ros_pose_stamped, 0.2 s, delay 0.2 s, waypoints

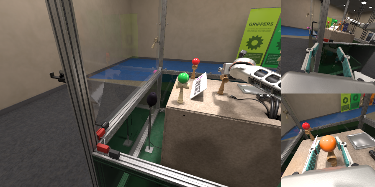R 706 -876 1087, 68 -68 -28, -71 -71 0, 57. L 509 243 904, 38 -93 0, -93 -38 0, 75. Camera 185 -39 1314, 82 -38 -43, -42 -91 0
right_pose: {position: {x: 0.7059, y: -0.8759, z: 1.0867}, orientation: {x: 0.739, y: -0.306, z: 0.555, w: 0.229}}
right_gripper: {position: 0.0571}
left_pose: {position: {x: 0.5093, y: 0.2434, z: 0.9038}, orientation: {x: 0.587, y: -0.396, z: 0.586, w: 0.392}}
left_gripper: {position: 0.0746}

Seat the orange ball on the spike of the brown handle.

right_pose: {position: {x: 0.7059, y: -0.8759, z: 1.0767}, orientation: {x: 0.739, y: -0.306, z: 0.555, w: 0.229}}
right_gripper: {position: 0.0479}
left_pose: {position: {x: 0.5094, y: 0.2439, z: 0.9036}, orientation: {x: 0.586, y: -0.397, z: 0.586, w: 0.394}}
